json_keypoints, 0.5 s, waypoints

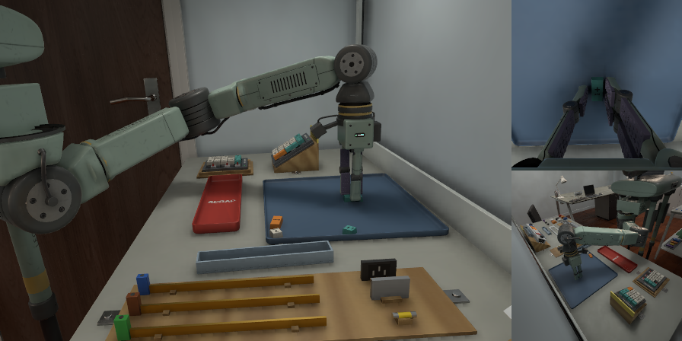R 795 98 29, 0 0 -100, 11 99 0, 25. Base. Camera 561 -579 288, 5 96 -29, 100 -7 -6
{"arm": {"points": [795.0, 97.2, 149.3, 792.8, 75.2, 29.2, 797.7, 120.0, 29.4]}, "base": [0.0, 0.0, 0.000]}

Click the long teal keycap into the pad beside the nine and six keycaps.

{"arm": {"points": [794.8, 98.2, 147.9, 794.1, 88.6, 27.8, 796.4, 108.6, 27.9]}, "base": [0.1, 0.1, 0.000]}
